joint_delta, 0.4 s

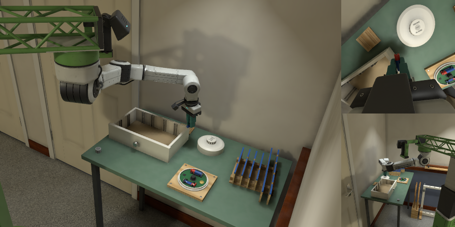R joints -66 75 93 77 -72 -78 -32, 848 230 953, 11 4 -99, 34 -94 0, 12. Torso joints 518. Base. Camera 326 -1011 1826, 27 81 -52, 96 -28 6

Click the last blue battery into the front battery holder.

R514498537654509496558488 T501 B500500500
